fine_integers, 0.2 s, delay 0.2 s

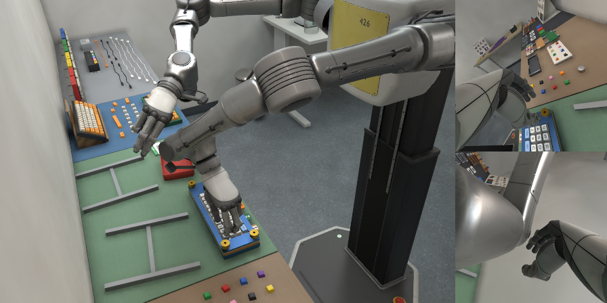R 738 28 347, 66 14 -74, 29 86 42, 36, tips 14 25 134, 25 76 135, 7 77 135, -11 44 71. L 596 134 123, 0 0 -100, 24 -97 0, 36, tips 14 -25 134, 25 -77 135, 7 -76 135, -11 -43 72. Base. Camera 826 830 854, -29 -77 -57, -92 39 -7
73824,2806,34652,5624,23800,4024,3578,1430,2459,13406,2547,7650,13547,665,7665,13518,-1075,4358,7137,59616,13389,12333,31148,3843,-42,3568,1430,-2461,13406,2536,-7665,13527,659,-7634,13521,-1109,-4350,7161,0,0,0

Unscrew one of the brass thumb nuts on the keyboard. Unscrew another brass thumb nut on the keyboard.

71017,-3760,23272,18205,23603,3678,3566,1412,2428,13377,2546,7665,13550,690,7694,13507,-1076,4357,7085,59613,13394,12313,31147,3842,-43,3555,1412,-2430,13377,2536,-7674,13530,684,-7693,13505,-1123,-4351,7124,5,5,0
